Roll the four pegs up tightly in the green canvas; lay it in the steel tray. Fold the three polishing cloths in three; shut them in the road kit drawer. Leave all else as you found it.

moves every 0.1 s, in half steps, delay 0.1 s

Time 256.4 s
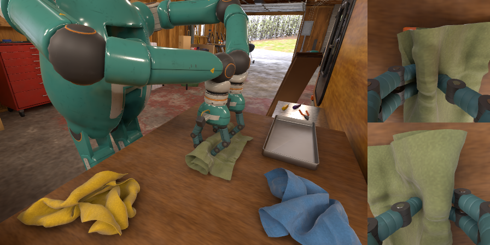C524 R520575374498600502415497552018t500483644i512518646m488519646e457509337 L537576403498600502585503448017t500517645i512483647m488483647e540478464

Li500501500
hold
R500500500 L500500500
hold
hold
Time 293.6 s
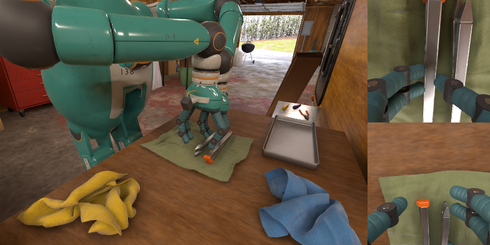C524 R512559361500600500415500552050t500466646i512533647m488533647e446501325 L525575397500600501582501442008t500514645i512489647m488489646e537477458

hold
L500504500
L500506500
L500508500
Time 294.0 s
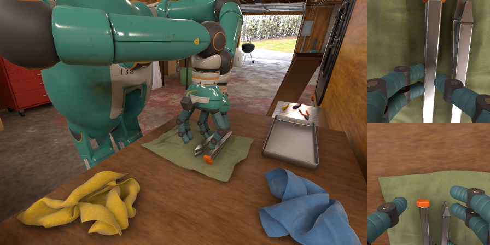C524 R512559361500600500415500552050t500466646i512533647m488533647e446501325 L525576397500600501582501442008t500514645i512489647m488489646e537477458

L500506500
L500506500
L500500500
hold
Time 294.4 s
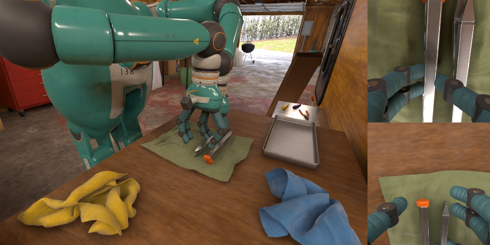C524 R512559361500600500415500552050t500466646i512533647m488533647e446501325 L525577397500600501582501442008t500514645i512489646m488489646e537478458

hold
hold
hold
hold
Rt500495500i500505500m500505500 Lt500483493i500513495m500513495
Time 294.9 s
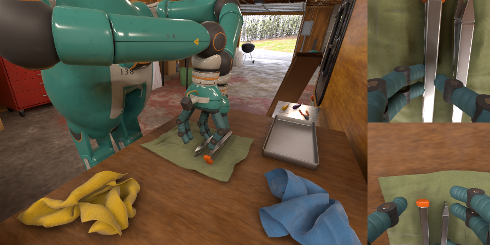C524 R512559361500600500415499552050t500466646i512533647m488533647e446501325 L525576397500600501582501442008t500514645i512489647m488489646e537478458

R500502500 Lt500498500i500501500m500501500
R500504500 L500500500497500499500t500501500i500499500m500499500
R500504500 Lt500502500i500498500m500498500
R500504500 Lt500503499i500497499m500497499
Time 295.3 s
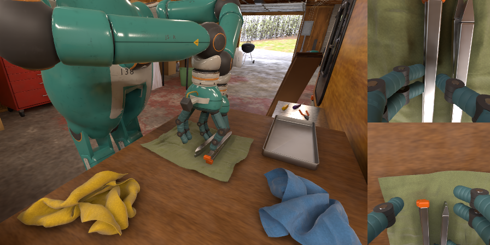C524 R512560361500600500415500552059t500461646i512537647m488538647e446501325 L525576397500600500582500442012t500516646i512488647m488488647e538477458

R500506500t500496500i500504500m500504500 L500500500t500499499i500501499m500501499
R501506502t500494500i500507500m500506500 L500496500t500506500i500492500m500492500
R500506504 L500490500t500510500i500487500m500488500
R500508507 L501484502t500509500
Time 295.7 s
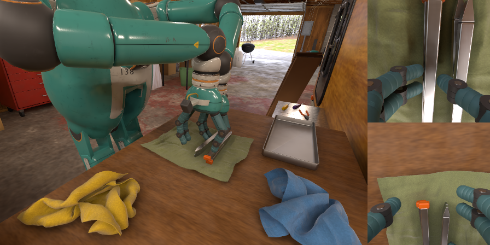C524 R512561361500600500415500552067t500457646i512542647m488542647e446502325 L525576397500600500582500442020t500520645i512483647m488484646e538477458

R501508509 L501482502i500493500m500493500
R502508511 L501482502
R502508511t500496500i500503500m500504500 L502486503t500504500i500496500m500495500
R503508512 L503492505t500512500i500488500m500487500
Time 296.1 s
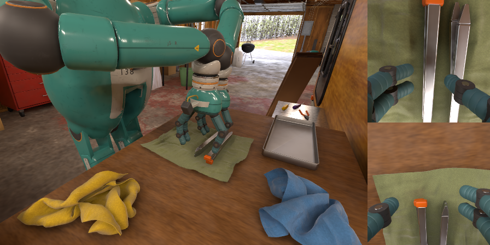C524 R512562363500600500415500552071t500456646i512544647m488543647e447503326 L525572397500600499582500442035t500527645i512474647m488475646e538475460

R505508516 L507496507500498500500t500516500i500483500m500483500
R507508519 L512496511500496500500
R509506523 L514498515500496500500
R509506525 L515498517500496500500i500497500
